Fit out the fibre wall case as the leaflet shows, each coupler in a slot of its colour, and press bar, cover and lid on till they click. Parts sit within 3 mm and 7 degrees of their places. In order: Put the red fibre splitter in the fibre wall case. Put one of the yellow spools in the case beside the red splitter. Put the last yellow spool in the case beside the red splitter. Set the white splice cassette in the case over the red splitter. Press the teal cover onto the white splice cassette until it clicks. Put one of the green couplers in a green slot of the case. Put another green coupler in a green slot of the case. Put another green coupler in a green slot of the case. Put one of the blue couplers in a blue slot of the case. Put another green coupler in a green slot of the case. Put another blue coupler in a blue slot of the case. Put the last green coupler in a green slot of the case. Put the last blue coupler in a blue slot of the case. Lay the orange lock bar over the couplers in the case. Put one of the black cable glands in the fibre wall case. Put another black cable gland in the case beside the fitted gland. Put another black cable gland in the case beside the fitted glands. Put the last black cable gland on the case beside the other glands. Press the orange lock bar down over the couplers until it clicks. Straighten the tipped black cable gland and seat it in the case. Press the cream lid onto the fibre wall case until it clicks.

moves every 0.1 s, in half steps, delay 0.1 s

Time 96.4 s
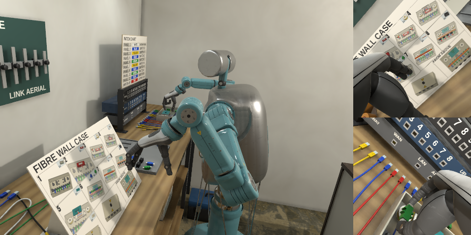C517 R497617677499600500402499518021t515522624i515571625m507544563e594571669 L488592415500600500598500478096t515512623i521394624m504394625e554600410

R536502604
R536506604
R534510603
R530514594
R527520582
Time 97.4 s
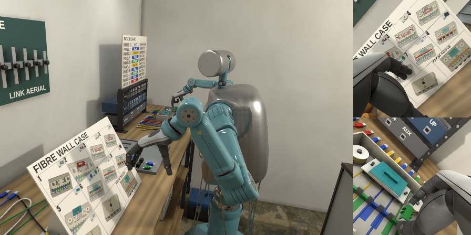C517 R510625716499600500402499517021t515522624i515571625m507544563e590571670 L488592415500600500598500478096t515512623i521394624m504394625e554599410

R500500500
hold
R500502500t499513498m500501500
R500512500
R500522500500498500500
R500528500
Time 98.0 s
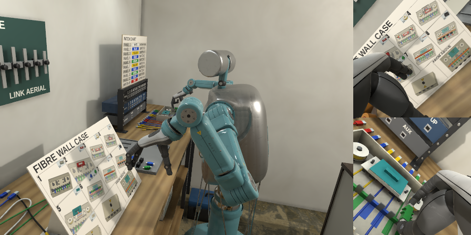C517 R510626716499600500402499518022t514522624i515571625m506545563e590571670 L488592415500600500598500478096t515512623i521394624m504394625e554599410

R498530499t502513497
R500528500
R500524500
hold
hold
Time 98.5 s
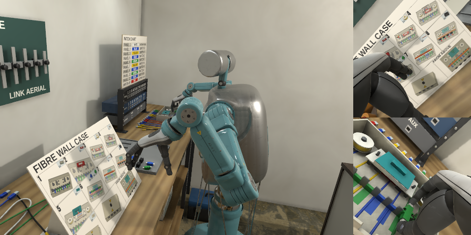C517 R510633716499600500401499517022t515522624i515571625m506545563e588571671 L488592415500600500598500478096t515512623i521394624m504394625e554599410

hold
R500502500t501507499i501493499
Rt500499500i500499500
Ri500501500
Rt500499500i500502500
Rt500498500i500502500
Rt500497500i500502500
Ri500502500
Ri500502500m500499505
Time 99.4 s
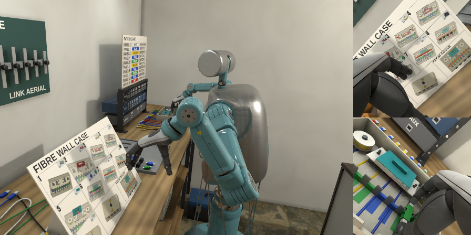C517 R510634716499600500401499517028t514518624i514575625m506545563e588571671 L488592415500600500598500478096t515512623i521394624m504394625e554599410

Rm500500506
Rm500500506
R500486500t501498500i501503500m500500506
R500462500m500499505
R496442487
